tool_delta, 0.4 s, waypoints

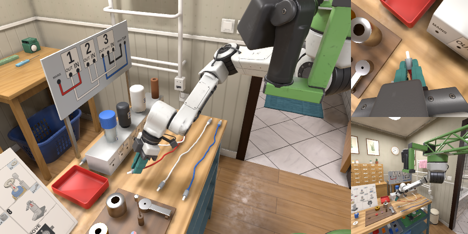R -138 652 603, -41 89 -20, -42 1 91, 14. Base. Camera 712, 0 58 81, 100 0 0

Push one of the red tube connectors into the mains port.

R514513504476500545486
